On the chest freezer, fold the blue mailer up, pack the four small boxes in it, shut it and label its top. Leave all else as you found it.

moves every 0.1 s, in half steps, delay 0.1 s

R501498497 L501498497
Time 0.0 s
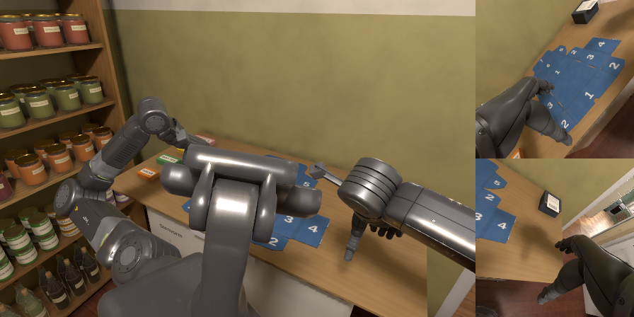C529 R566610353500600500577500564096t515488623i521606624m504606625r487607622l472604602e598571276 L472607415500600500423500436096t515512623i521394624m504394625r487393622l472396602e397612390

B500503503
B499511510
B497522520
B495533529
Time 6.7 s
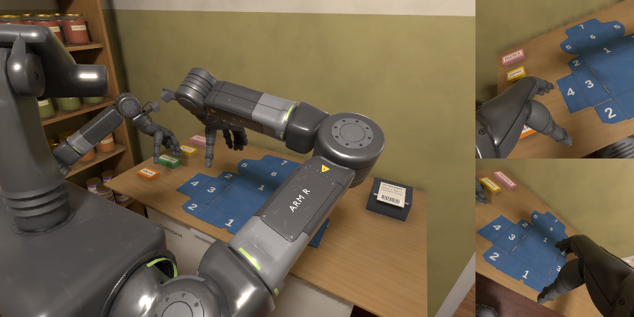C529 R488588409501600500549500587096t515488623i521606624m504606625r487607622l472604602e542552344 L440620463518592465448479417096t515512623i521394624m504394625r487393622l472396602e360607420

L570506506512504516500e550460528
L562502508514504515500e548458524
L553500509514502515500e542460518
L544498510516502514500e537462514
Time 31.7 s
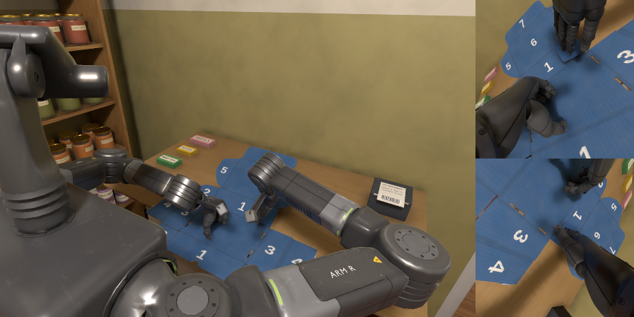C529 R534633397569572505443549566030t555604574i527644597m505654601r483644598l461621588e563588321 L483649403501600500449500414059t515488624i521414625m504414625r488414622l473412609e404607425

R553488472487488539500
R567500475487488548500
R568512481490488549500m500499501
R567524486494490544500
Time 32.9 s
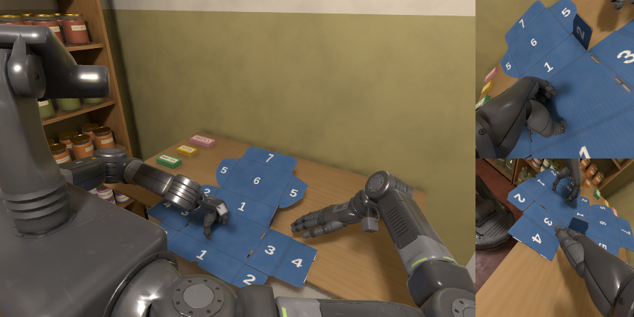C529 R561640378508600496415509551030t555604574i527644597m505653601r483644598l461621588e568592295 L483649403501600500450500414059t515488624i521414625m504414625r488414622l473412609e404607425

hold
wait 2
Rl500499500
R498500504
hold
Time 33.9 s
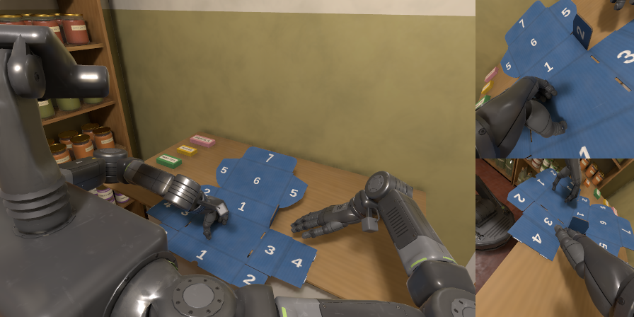C529 R561640378508600496415509552030t555604574i527644597m505653601r483644598l461620589e568592296 L483649403501600500450500414059t515488624i521414625m504414625r488414622l473412609e404607425

R465514421502500503500
R455520394503500505500
R454520392503500505500
R453520395501500506500
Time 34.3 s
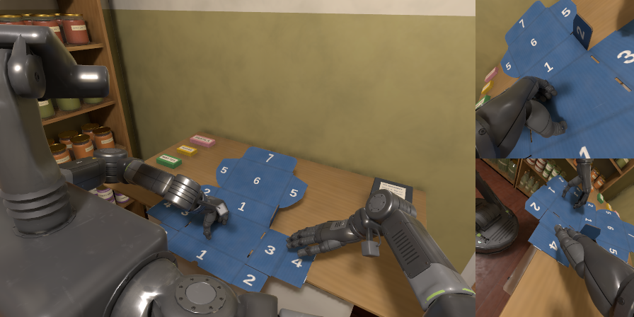C529 R555643363506600497415506552030t555604574i527644597m505653601r483644598l461621588e567592282 L483649403501600500450500414059t515488624i521414625m504414625r488414622l473412609e404607425

R454520397501500506500
R454524404503500508500
R457534412505500508500
R458556437506500513500
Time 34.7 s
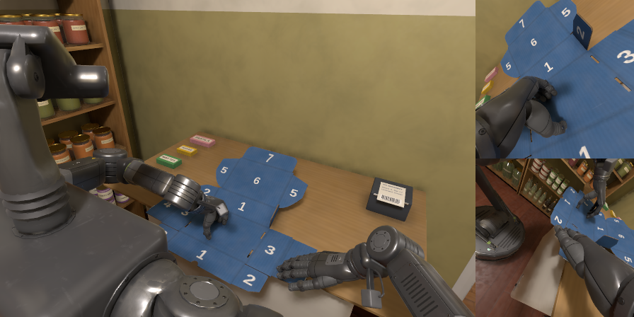C529 R546648344502600500414502552030t555604574i527644597m505653601r483644598l461621588e562586262 L483649403501600500450500414059t515488624i521414625m504413625r488414622l473412609e404607425

R462576462509500518500
R464592485511500521500
R465596496513500520500
R460582508510500515500
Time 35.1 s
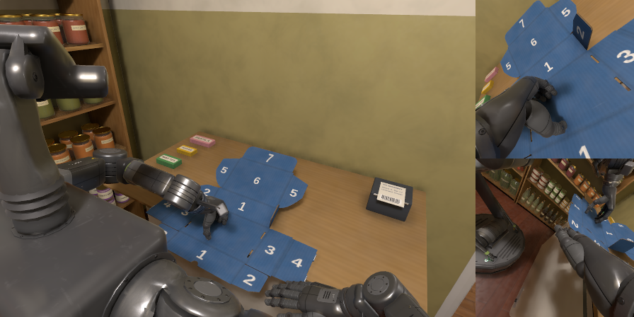C529 R538663336490599506415488552030t555604574i527644597m505653601r483644598l461621588e559584255 L483649402501600500450500414060t515488624i521414626m504413625r488414622l473412609e404607425

R454556517507500512500
R449524525
R455498526
R475470516499500498500
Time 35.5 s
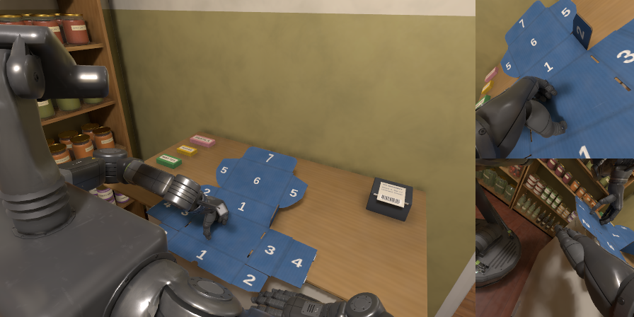C529 R530673339483598511416480551030t555604574i527644597m505653601r483644598l460621588e561590260 L483649402501600500450500414060t515488624i521414625m504413625r488414622l473412609e404607425

R498450504497500495500
R508438497493500488500
R506436499489500483500m499499501
R502436503487500480500
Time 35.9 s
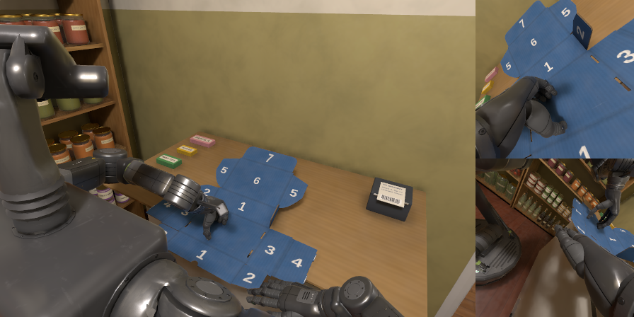C529 R528663340488599507415486551029t555604574i527644597m505653602r483644598l460621588e561587258 L483649402501600500450500414060t515488624i521414625m504413625r488414622l473412609e404607425

R497436507486500478500m499499501l500499500
R490438511483500477500
R485438514483500477500
R481440519485500476500l499504495e517506539
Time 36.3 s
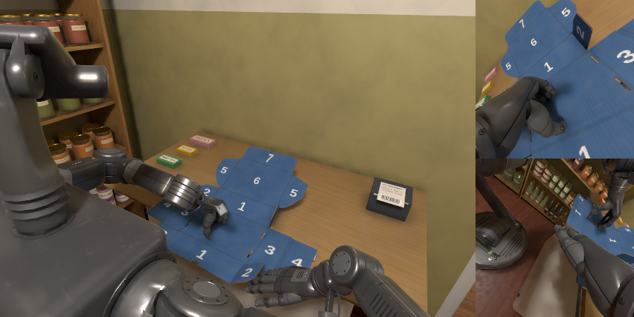C529 R528652341503600498415504552029t555604574i527644597m504651604r483644598l461619591e561585258 L483649402501600500450500414060t515488624i521414625m504413625r488414622l473412609e404607425

R478442521485500476500
R472446527485500476500m500501499
R464454529483500477500m500502499
R457460534485500476500
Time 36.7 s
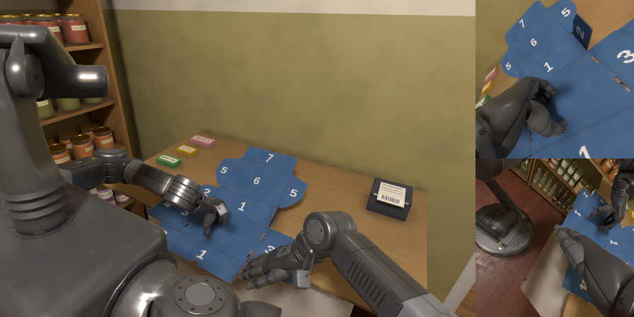C529 R524641344520597488417523550029t555604574i527644597m504651604r483644598l461620588e564587268 L483649402501600500450500414060t515488624i521414625m504413625r488414622l473412609e404607425

R454466536484500475500m500504496
R450476536484500475500
R447490536485500476500m500504495
R446508534486500478500m500501498
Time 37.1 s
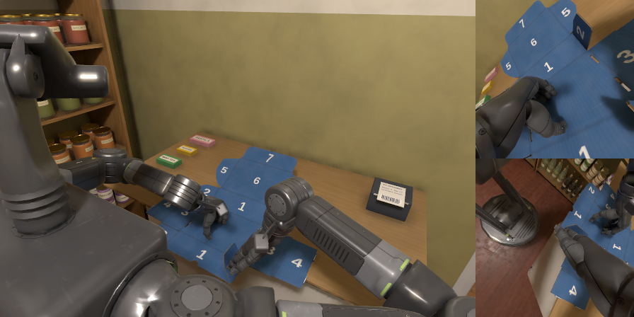C529 R516635350536591478422542546030t555604574i527644597m505653603r483644598l460621588e568590291 L483649403501600500450500414060t515488624i521414625m504413625r488414622l473412609e404607425

R451522528488500481500m500501498
R468518517493500488500m499502497
hold
R507492496502500503500
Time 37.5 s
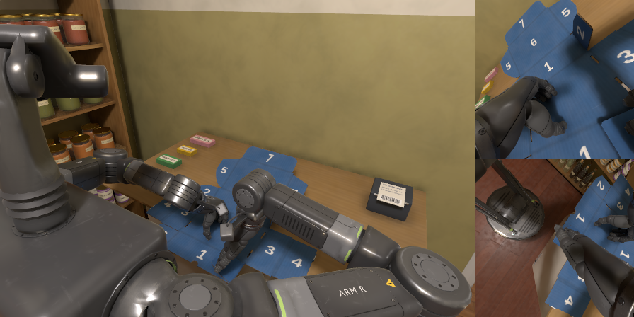C529 R509637355545585472427553543030t555604574i527644597m505654601r483644598l460621588e565592312 L483649403501600500449500414060t515488624i521414625m504413625r488414622l473412609e404607425

R522484486506500510500
R542482476511500517500m500500501
R555490468515500524500m500500501
R561506462516500530500m500499502
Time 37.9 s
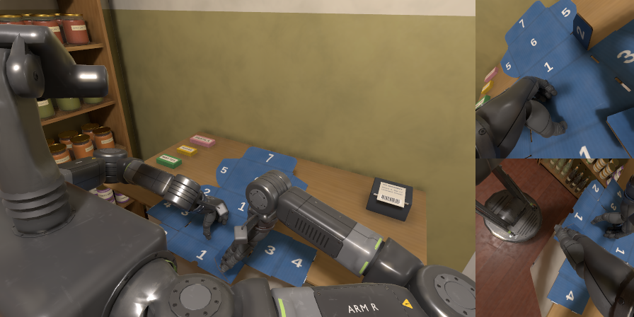C529 R514635352539589476424545546031t555604574i527644597m504656599r483644598l460621588e567591303 L483649403501600500449500414060t515488624i521414625m504413625r488414622l473412609e404607425

R560522460517500532500m500499501
R558534461518500529500
R560536467517502527500
R577526476517502527500
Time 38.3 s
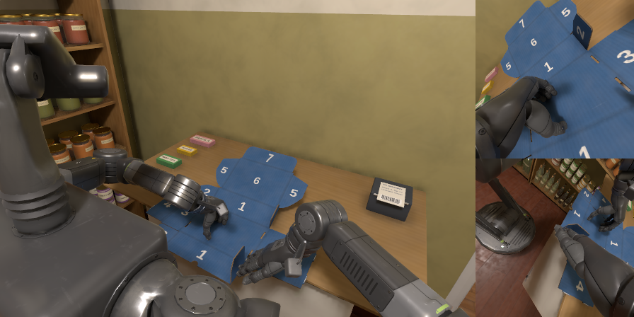C529 R525640344519597488416523550030t555604574i527644597m504653603r483644598l460621588e566589273 L483649403501600500450500414060t515488624i521414625m504413625r488414622l473412609e404607425

R592514485517500527500m500502498
R586506491515500521500
R563504496511500514500
R534502498m500501498
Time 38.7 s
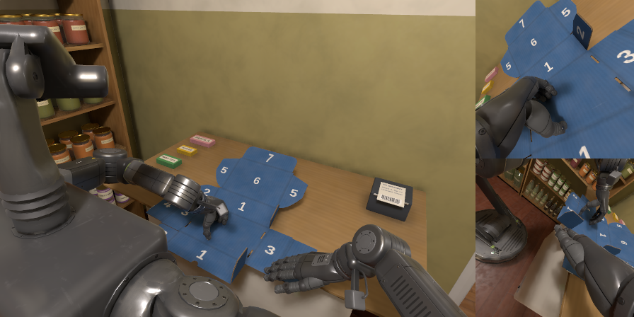C529 R540643341503600498415503552030t555604574i527644597m504654601r483644598l460621588e560584258 L483649402501600500450500414060t515488624i521414625m504413625r488414622l473412609e404607425

hold
R501498502500498500500m500499500l500499500
Rm500499501
R498498504500500500500
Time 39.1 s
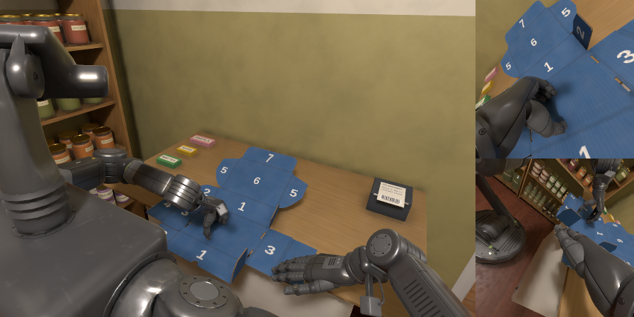C529 R543643341501600500414500552030t555604574i527644597m504654601r483644598l461620589e560583256 L483649403501600500450500414060t515488624i521414626m504413625r488414622l473412609e404607425

R501506494502506503500l499504495
R509520480508516509500
R521538458513528518500
R532556438520542525500e455464429
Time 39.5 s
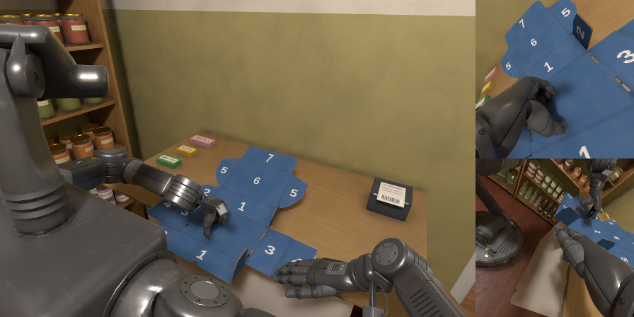C529 R544646339496600504418495557030t555604574i527644597m504654602r483644598l460620589e559582254 L483649403501600500450500414060t515488624i521414625m504413625r488414622l473412609e404607425

R530570439522550524500
R518578461518550517500
R495580489511544510500
R476572515505534504500
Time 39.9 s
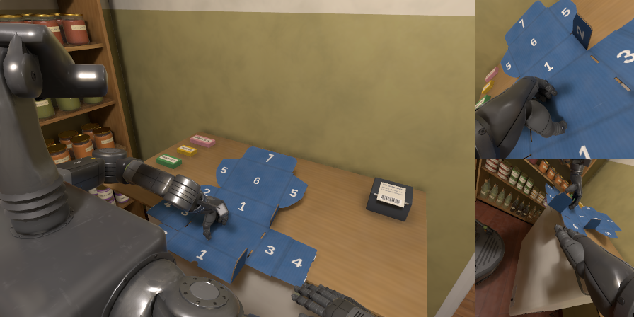C529 R548660329486597519442476578030t555604574i527644597m504654602r483644598l460621588e551577243 L483649402501600500450500414060t515488624i521414626m504413625r488414622l473412609e403607425

R458550535500522500500
R447524547499512498500
R444500549
R450480541
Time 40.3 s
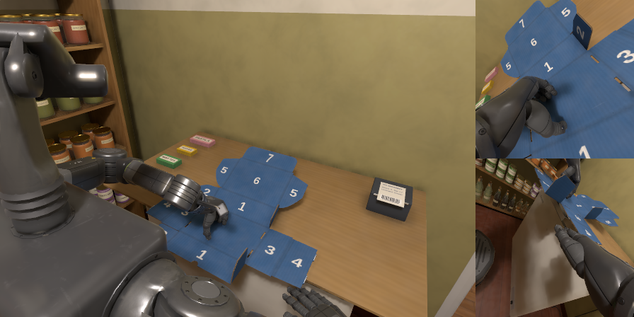C529 R540669336488597522454475585030t555604574i527644597m504654602r483644598l460621588e554579246 L483649402501600500450500414060t515488624i521414626m504413625r488414622l473412609e403607425

R466464528
R478450521500498500500r499501499
R491454527500492500500
R506470543500482500500
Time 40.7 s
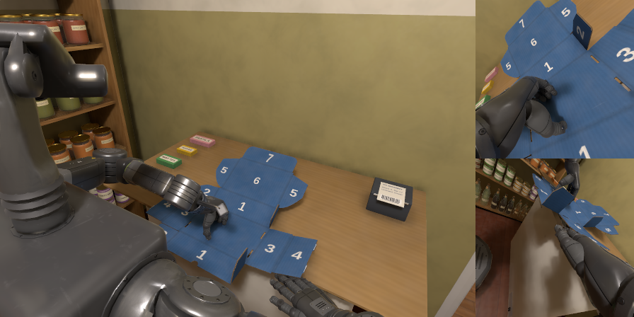C529 R534662341488597522453475585029t555604574i527644597m504653602r482645598l460621588e555579247 L483649402501600500450500414060t515488624i521414626m504413625r488414622l473412609e404607425

R517486560501472502500m500501499
R523494571501468502500
R524496572500468500500
R523496571500468500500i500499501m500502498
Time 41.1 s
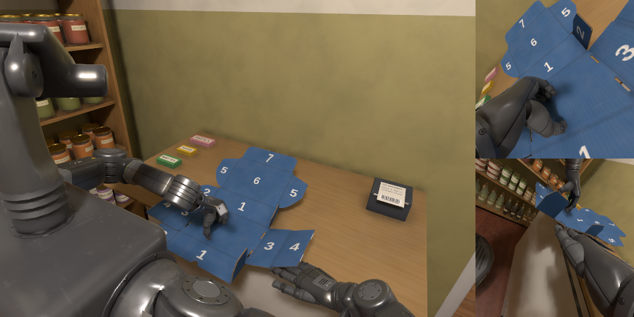C529 R537659352484597520439474575029t555604574i527643597m504652603r482645597l460621588e559584255 L483649402501600500450500414060t515488624i521414626m504413625r488414622l473412609e404607425

R524492565500466500500i500500499
R525486560500464500500i500500499
R520478551500466500500m500502497
R507470541500474500500
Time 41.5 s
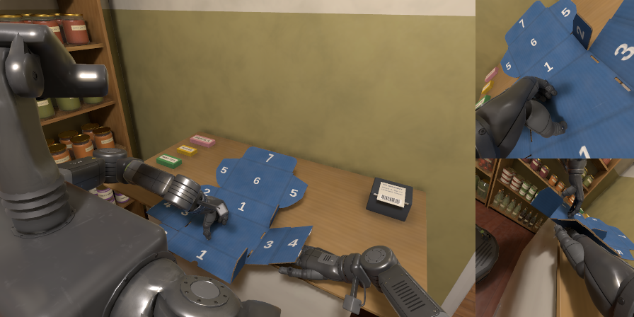C529 R542658364480597515423474558029t555604574i527643597m505652603r482645597l460621588e565593271 L483649403501600500450500414060t515488624i521414625m504413625r488414622l473412609e404607425

R490462532497484495500
R476454526494494490500m498504495l500499500
R465450524489498483500
R461452524486500478500m497505494
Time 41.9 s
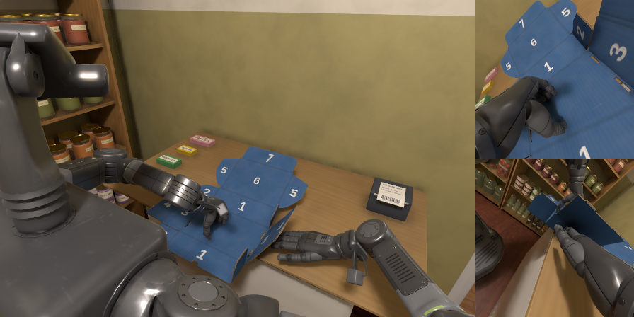C529 R541651369483598510416480550028t555604574i527643596m506650605r482645597l461620589e566594280 L483649403501600500450500414060t515488624i521414625m504413625r488414622l473412609e403607425

R457458525484500475500m497506493l499504495
R451466528483502473500m498506493e507476552
R458476524486502478500
R476486515
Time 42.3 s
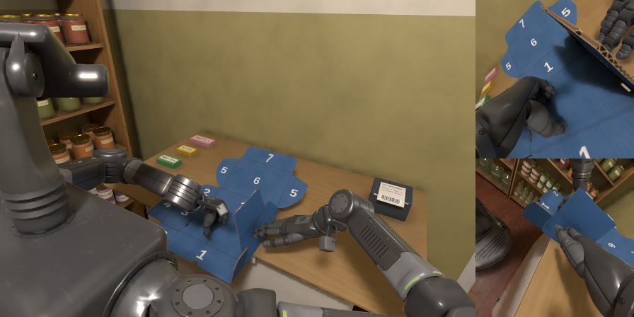C529 R533643374500600500414500552029t555604574i527643596m503653602r482645597l460620589e568591288 L483649403501600500450500414060t515488624i521414625m504413625r488414622l473412609e404607425

R493496504498500497500m500504496
hold
Rm500502498l500502497
R498500501501500502500m501500499
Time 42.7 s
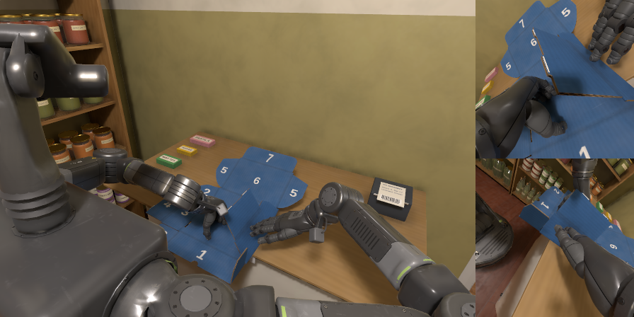C529 R532642375503600498415504552031t555604574i527643596m503656599r482645597l460621588e568589291 L483649403501600500450500414060t515488624i521414625m504413625r488414622l473412609e404607425

R507506496504500507500m501500500
R520512487507500512500
R536524478513500520500m501500500
R547532473515500524500m501498502
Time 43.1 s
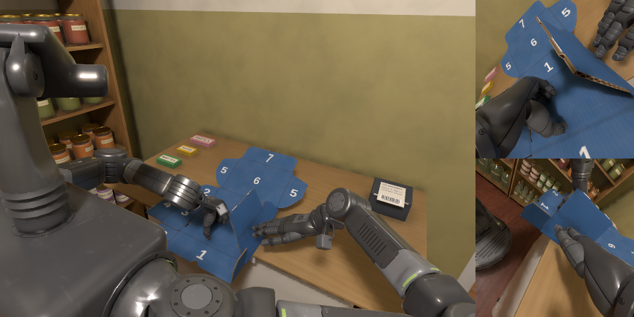C529 R534644373497600502415497552031t555604574i527643596m504657598r482645597l461620588e568590288 L483649403501600500450500414060t515489624i521414625m504413625r488414622l473412609e404607425

R550538471516500525500m501498502
R549536472513500520500
R551514468m500499501
R558488464498500497500m500499501
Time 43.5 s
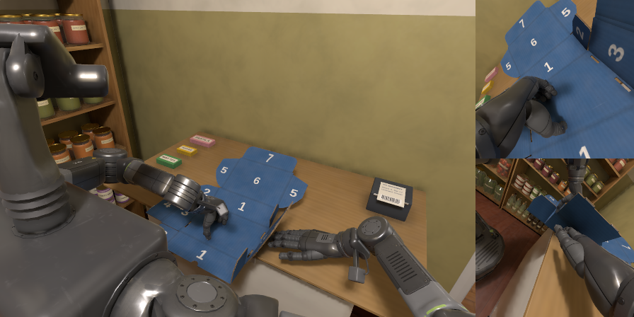C529 R543651368481598511417478551030t555604574i527643596m505655600r482645597l461620588e567593279 L483649403501600500450500414060t515489624i521414625m504413625r488414622l473412609e404607425

R562460459492500486500m500499501
R565448457488500481500
R567440456487500480500
R563444458487500480500
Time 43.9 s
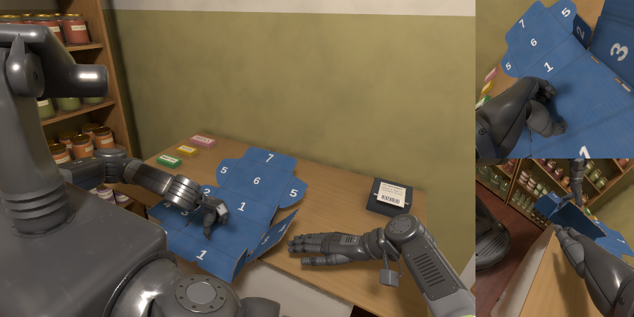C529 R556643359489599507415487551030t555604574i527643596m505653601r482645597l461620588e566590274 L483649403501600500450500414060t515488624i521414625m504413625r488414622l473412609e404607425

R553452464489500483500
R538464474490500487500
R522480486
hold
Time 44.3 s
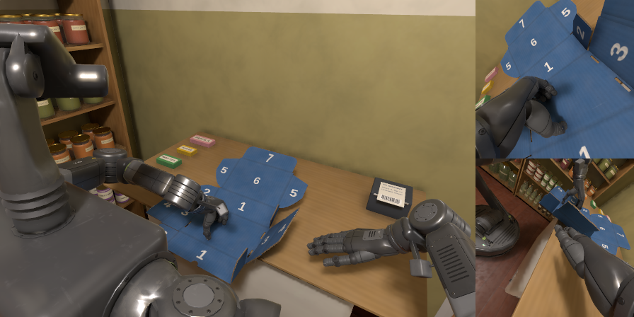C529 R566635352500600500415500552030t555604574i527643596m505653601r482645597l461621588e565587271 L483649403501600500450500414060t515488624i521414625m504413625r488414622l473412609e404607425

hold
hold
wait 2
Rt503498501i500499502m500500501l500500499
Rt519481512i498491510m500493507r501497503
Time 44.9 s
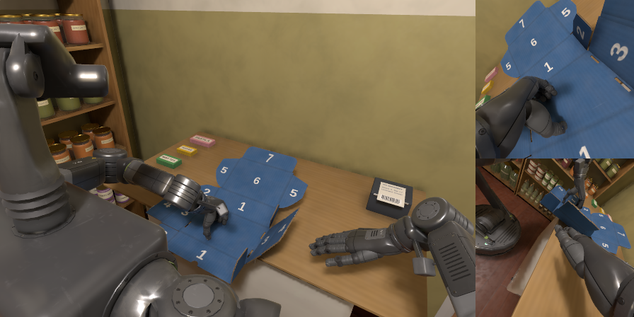C529 R567635352500600499414500552030t555604574i527643596m505653601r482645597l461621588e565586271 L483649403501600500450500414060t515488624i521414625m504413625r488414622l473412609e404607425

Rt522453530i497482517m499478517r502490510l501499501
Rt500424544i495468523m499469519r504475519l505495505
Rt457409541i496475517m500462516r504471519l509489510
Rt445428522r503476513l509488509
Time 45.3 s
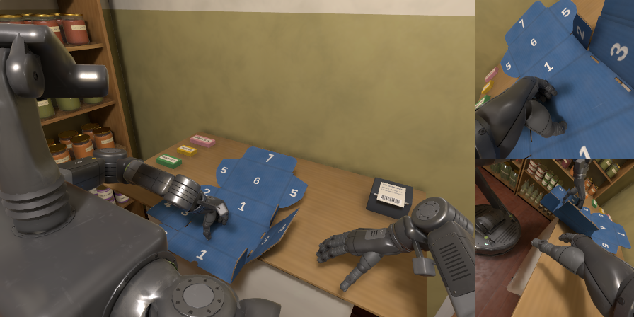C529 R567635352500600499414500552061t572547611i523620617m504628620r485628612l464615594e565586271 L483649403501600500450500414060t515488624i521414625m504413625r488414622l473412609e404607425

Rt454457504i499491504m500485503r502484506l506492506
Rt478480497r501492503
Rt491492498
Rt495497499
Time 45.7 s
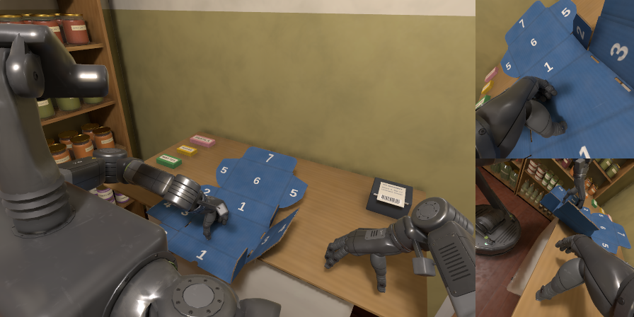C529 R567635352500600499414500552096t519489624i521607624m504607625r487608621l471604602e565586271 L483649403501600500450500414060t515488624i521414625m504413625r488414622l473412609e404607425

Rl501499501
hold
Rl500499501
Rl500501500
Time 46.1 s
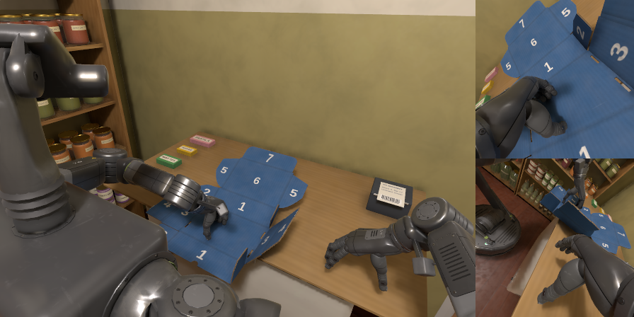C529 R567635352500600499414500552096t515488623i521606624m504607625r487607622l472603603e565586271 L483649403501600500450500414060t515488624i521414625m504413625r488414622l473412609e404607425

R497496502500502500500 L493518497
R484486505499512498500 L488500500
R469470510497524499500 L482476504
R447452517494542499500 L470448516498508501500t500502500
R430436520493558497500 L459424528503518498500
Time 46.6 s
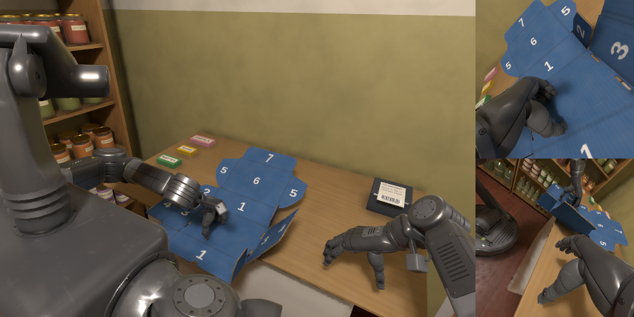C529 R564633353500600499419501558096t515488623i521606624m504607625r487607622l472603603e565586269 L482648403499600499449498414061t515490624i521415626m504414625r488414622l473412609e403606425

R418428523491566496500 L441436542507538496500
R418426523492568498500 L430460553510556494500t500501500
R417428526492568498500 L421478566511566491500e318466484
R417432526492568498500e509480530 L420482569511570491500e318464465
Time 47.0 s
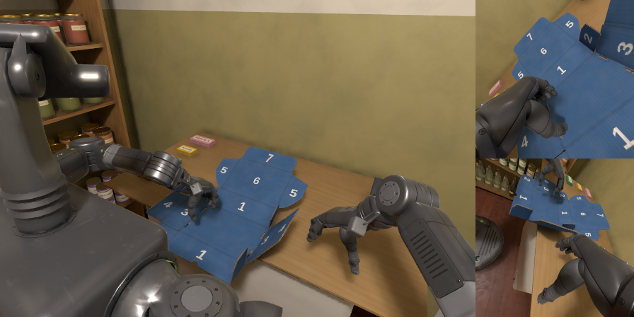C529 R551620357501600493449507586096t515488623i521606624m504607625r487607622l472603603e564583266 L472636410502600502431503427062t515491624i521415626m504414625r488414622l473412609e383599428

R414444528490564499500 L421484570511570491500e332464450
R414460532491558501500 L424486571513570490500e360462441
R412482536491548501500 L436494575513562490500e397468449
R414498540491540501500 L448502579511554491500
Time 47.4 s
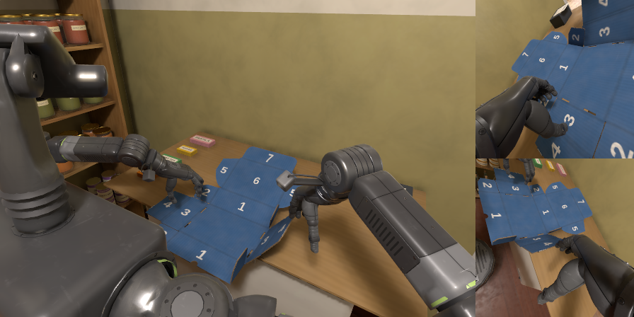C529 R534609362498599487489513599096t515488623i521606624m504607625r487607622l472603603e566579275 L457633424510599507406512467062t515492624i521415626m504414625r488414622l473412609e351591420

R415512541491536501500 L461514585509550492500
R413516542491534501500 L471524593510546494500
R412518543491534501500 L477530599510546494500
R405518545491534501500 L476534605510548494500
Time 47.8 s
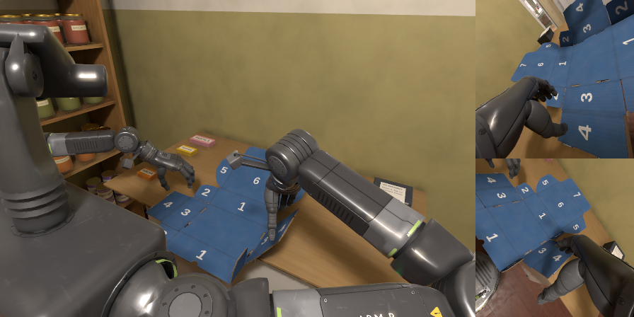C529 R517610370495598482514518597096t515488623i521606624m504607625r487607622l472603603e568576297 L449635441518598509402518502062t515492624i521415626m504414625r488414622l473412609e343590415

R404520546491536501500 L475534607509550492500
R404522546489536502500e448478639 L475534607509550492500
R412526543489534502500 L476530602510548494500
R428534536484528505500 L480524585508540495500
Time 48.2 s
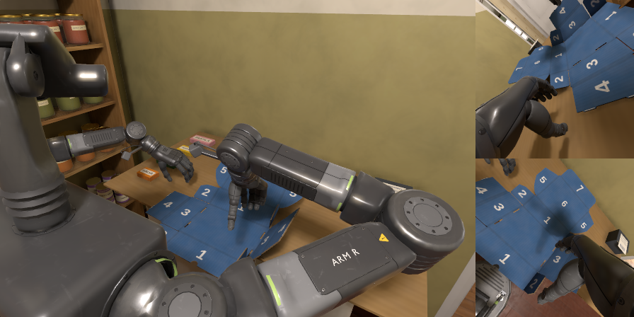C529 R498614379490597478536525590096t515488623i521606624m504607625r487607622l472603603e561572325 L444642462526596507408522534062t515492624i521415626m504414625r488414622l473412609e353597420

R447548528481520507500 L485518563508530497500
R474564519475512513500 L493508535506516499500
R492576514471506518500
R505582511469504519500
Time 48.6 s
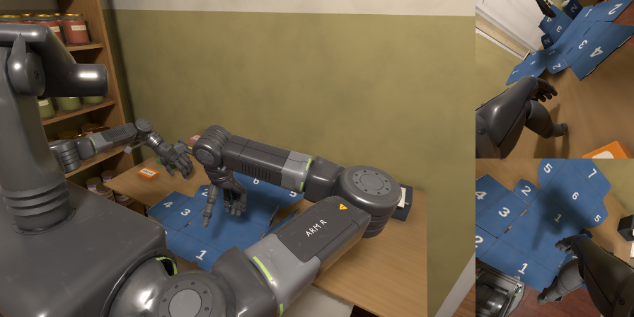C529 R487621386483594469547535581096t515488623i521606624m504607625r487607622l472603603e552575341 L442646475530595505418523553062t515492624i521415626m504414625r488414622l473412609e368600425

R506580510471502518500
R505566504481500512500
R503550501
R501538497e502516496
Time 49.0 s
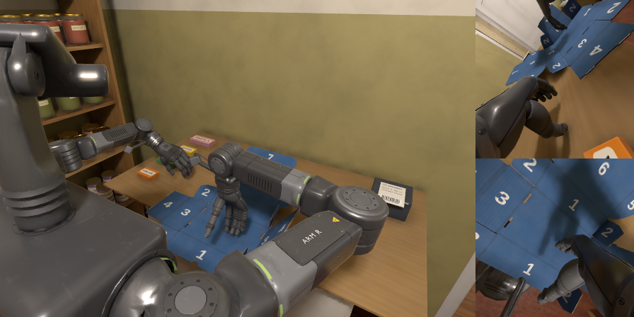C529 R487638387471582451543557570096t515488623i521606624m504607625r487607622l472603603e552586342 L442646476530595506419523554062t515492624i521415626m504414625r488414622l473412609e368600425

R501532497e502512496
R500528493498500501500e498510501
Ri501503499m501506500
Ri501505499m501507500
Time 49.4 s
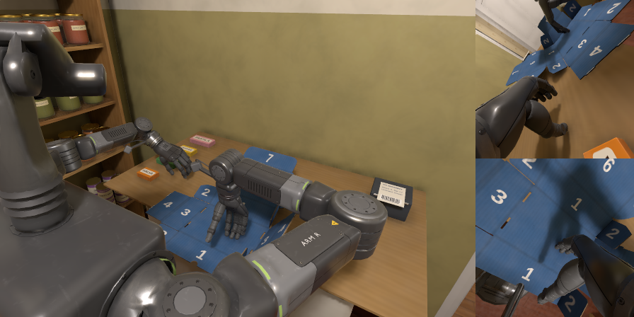C529 R487642388471584454544554572096t515488623i520602625m503601626r487606622l472603603e552587342 L441646475530595506419522554062t515492624i521415626m504414625r488414622l473412609e368600425

Rm501509499
Ri502507498m502511499r500502499
Ri502509497m502512499
Ri502510496m502513498
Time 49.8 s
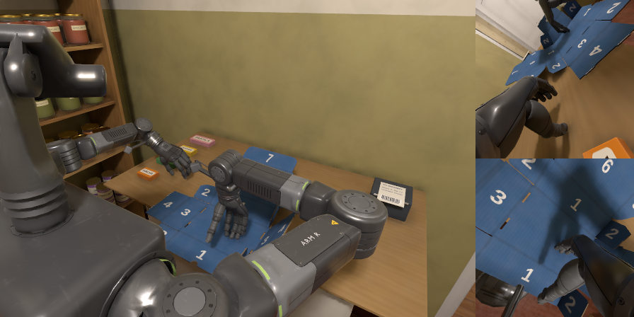C529 R487642388472585454544553572096t515488623i520601626m504600626r488606622l472603603e552587342 L441646476530595506419522554062t515492624i521415626m504414625r488414622l473412609e369600425

Ri502510496m501514498r500502499 L504498500
Ri502511496m501515498
Ri502512495m501516498
Ri502513495m501517498
Rm501517498r500500501 L503500501
Ri502513495m501518498r500499501
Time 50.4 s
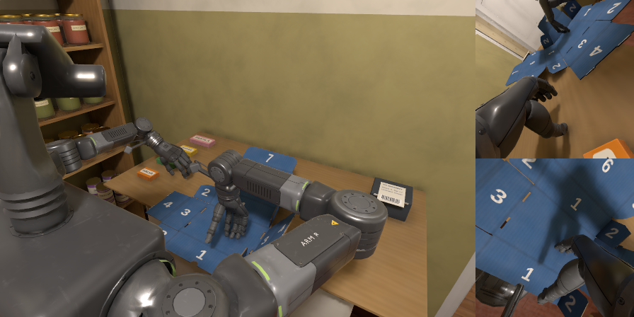C529 R487642388472585454545553572096t515488623i521602625m504602625r488608621l472603603e552587342 L442646475530595506419522554062t515492624i521415626m504414625r488414622l473412609e369600425

Ri502513494m501519497
Ri502513494m501519497 Lt505498501i500496499m500499500
Ri502514494m501520497 Lt529483500i501482497m500489501r500496500
Rm501521496 Lt551458487i502466490m500472501r499484499l497494498
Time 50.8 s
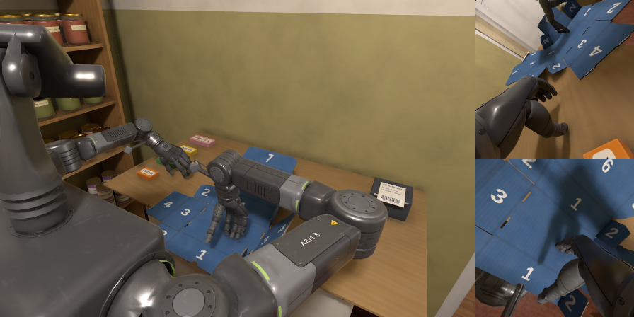C529 R487642388472585454545553572096t515488623i521605624m504602625r488607622l472603603e552587342 L442646475530595506419522554063t518491625i521413625m504414625r488413622l473412609e369600425

Rm501522496 Lt550436469i504456481m500451490r497464493l493484493
Lt522427455i504461476m500451481r496451480l490472482
Ri501507496m501522495 Lt492441460m500463478r496461478l491473480
Ri501505498m501523495 Lt483466477
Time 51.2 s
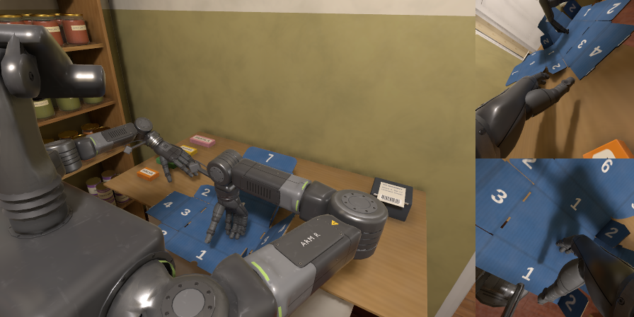C529 R487641388472585455545553572096t515488623i521611622m504603626r488607622l472603603e552587342 L442646475530595506419522554042t575419589i526364604m504360614r484369610l464390598e369600425

Ri501503498 Lt487488493i501496495m500491492r499492492
Ri501502499m501524494 Lt492496499l499497496
Ri501501500m502524494 Lt496498500
Ri501499500m502525493
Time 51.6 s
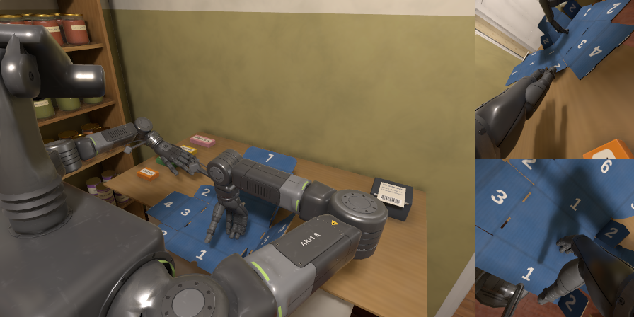C529 R487641388472585455545553572096t515488623i521612622m504603626r488607622l472603603e552587342 L442646475530595506419522554030t557397575i527357597m504347602r483356598l460378586e369600425

Ri501499500
Ri500499500m501526493
Lt501500500
Ri500499500
